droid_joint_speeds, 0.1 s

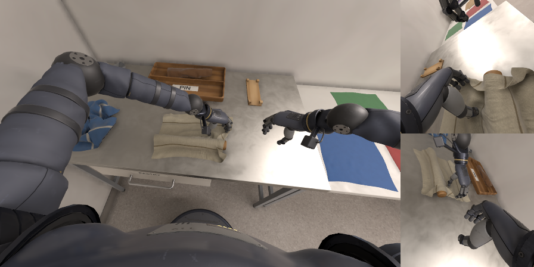R joints 106 71 -127 125 72 -33 15, 442 -229 983, 0 0 -100, 71 70 0, 44, tips 15 17 124, 21 76 126, 4 76 125, -12 77 121, -27 79 109. L joints 88 17 -124 87 85 -16 6, 517 -40 876, 1 -4 -100, -36 93 -4, 65, tips 15 -3 124, 21 -83 125, 4 -83 125, -12 -78 121, -28 -80 109. Torso joints 768. Base. Head 6 57. Camera 119 7 1466, 54 5 -84, 10 -100 0

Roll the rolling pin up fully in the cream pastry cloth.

[0.00, 0.00, 0.00, 0.00, 0.00, 0.00, 0.01, 0.54, 0.000, 0.000, 0.000, 0.000, 0.000, 0.000, 0.000, 0.000, 0.000, 0.000, 0.000, 0.000, 0.000, 0.000, 0.000, -0.19, 0.14, 0.28, -0.04, 0.73, -0.16, -1.25, 0.23, -0.001, 0.030, 0.000, 0.000, -0.055, 0.000, 0.000, -0.050, 0.000, 0.000, -0.075, 0.000, 0.000, -0.071, -0.010, -0.001, 0.000, 0.000, 0.00, 0.00, 0.00]
